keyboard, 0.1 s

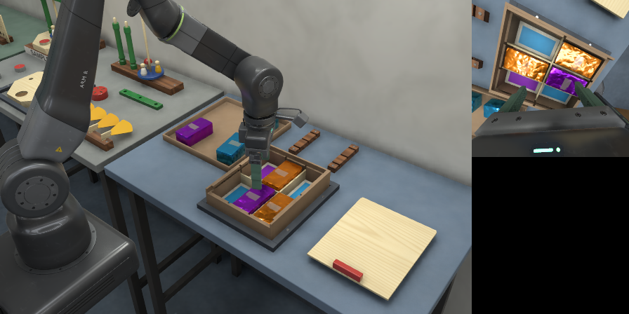R 30 676 870, 0 100 0, -21 0 -98, 98. Base. Camera 768, -2 59 80, 100 4 0

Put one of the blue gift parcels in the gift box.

> a7 w20 q8 x3
